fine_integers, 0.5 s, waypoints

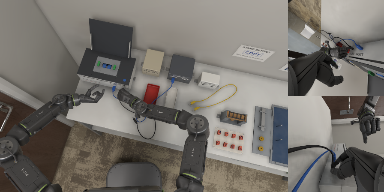R 607 25 44, 74 9 -67, 12 96 26, 0, tips 13 32 104, 14 49 106, 6 38 52, -8 36 47, -18 35 43. L 586 130 167, 78 -63 2, 57 71 41, 14, tips 13 -21 104, 13 -58 106, 5 -36 62, -8 -34 55, -18 -33 50. Base. Camera 218 -74 1159, 31 -2 -95, -4 -100 1
60664,2549,4407,2757,23003,2481,0,1305,3178,10352,1377,4926,10575,579,3810,5239,-819,3586,4707,-1808,3513,4283,58627,13044,16665,8149,13274,-1991,1413,1261,-2057,10415,1295,-5825,10556,538,-3635,6240,-832,-3428,5514,-1766,-3318,4968,0,0,0

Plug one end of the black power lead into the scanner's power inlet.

61152,2414,4302,2045,23361,588,0,1279,5485,9251,1834,2233,9173,576,3811,5231,-839,3565,4724,-1763,3496,4236,58677,13062,16628,8148,13275,-1990,1416,1275,-2037,10416,1289,-5840,10555,535,-3633,6247,-835,-3432,5438,-1800,-3320,4902,6,-7,-1
